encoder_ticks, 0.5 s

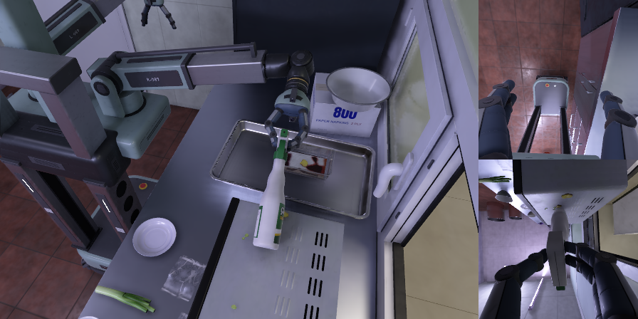R joints 89 101 210 -71 -95 -10, -165 -790 1209, -94 0 -33, 0 -100 0, 18, tips 0 -20 145, 12 14 145, -12 16 146. L joints -26 107 166 0 -108 116, 552 -75 1099, 0 0 -100, 0 -100 0, 126, tips 0 75 145, 12 -74 147, -12 -74 147. Torso joints 658. Camera -733 -853 1776, 64 20 -74, 28 -96 -2
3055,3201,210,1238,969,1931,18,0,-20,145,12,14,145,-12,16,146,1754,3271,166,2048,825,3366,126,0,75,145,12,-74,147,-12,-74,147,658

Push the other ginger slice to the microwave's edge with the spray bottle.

3056,3198,229,1241,967,1933,3,0,4,134,12,-6,135,-12,2,141,1754,3271,166,2048,825,3366,126,0,75,145,12,-74,147,-12,-74,147,658
